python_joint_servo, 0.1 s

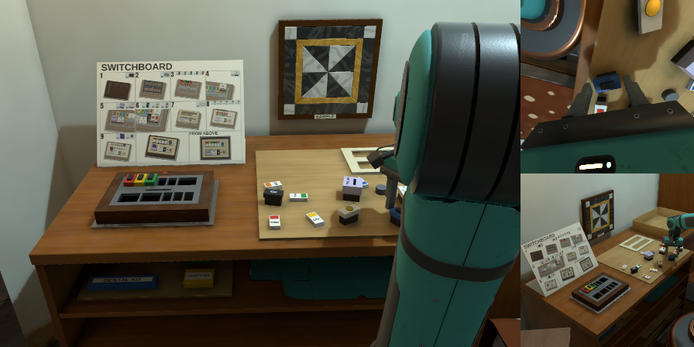R joints 9 -18 131 0 68 42, 436 -60 825, 0 0 -100, 78 63 0, 57. Camera -379 145 1318, 88 11 -46, 12 -99 -1
arm.servo_j([0.157, -0.320, 2.286, -0.001, 1.179, 0.737])
arm.gripper.move(0.057)

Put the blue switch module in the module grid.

arm.servo_j([0.155, -0.324, 2.288, -0.004, 1.172, 0.739])
arm.gripper.move(0.017)
